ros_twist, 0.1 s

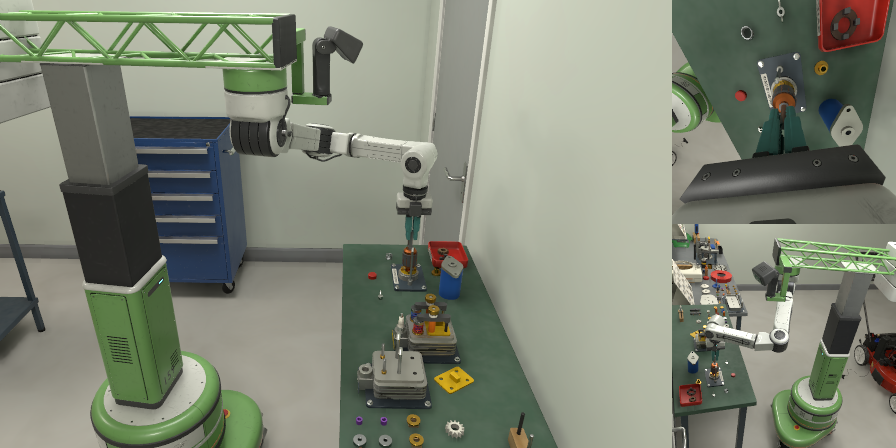R 702 213 151, 0 0 -100, 99 14 0, 9. Base. Camera 694 -1088 807, -15 89 -44, 99 17 0

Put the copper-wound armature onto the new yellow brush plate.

twist: {linear: {x: -0.007, y: -0.001, z: -0.010}, angular: {x: 0.00, y: 0.00, z: 0.00}}
gripper: {position: 0.020}
cmd_vel: {linear: {x: 0.000, y: 0.000}, angular: {z: 0.00}}
